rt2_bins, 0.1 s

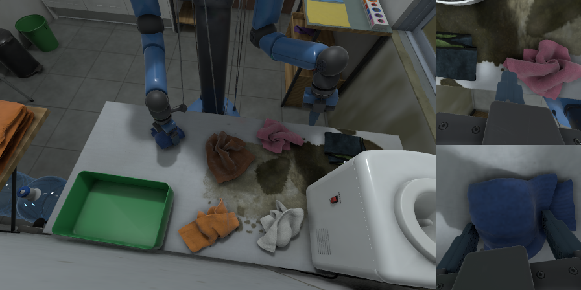R 411 -114 770, 0 0 -100, -64 -77 0, 93. L 375 432 953, 18 17 -97, -15 -97 -20, 0. Base. Camera 823 145 1540, -45 -5 -89, -14 99 2

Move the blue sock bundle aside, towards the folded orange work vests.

0 128 128 128 128 128 128 9 128 128 128 128 128 128 255 128 128 128
